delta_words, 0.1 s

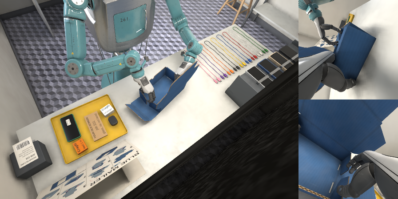R 35 817 492, 1 100 0, 60 -1 -80, 53, tips 15 15 124, 22 89 125, 4 78 125. L 240 872 610, 14 88 -45, 74 21 64, 6, tips 14 -35 124, 21 -56 125, 4 -56 126. Base. Camera 890, 5 87 50, 100 -6 0

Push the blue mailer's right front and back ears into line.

R right 0 tipaway 0 close 3t500499501i500491500m500500501 L down 1 tipaway 0 close 6t500496499i500503499m500502499 B500500500
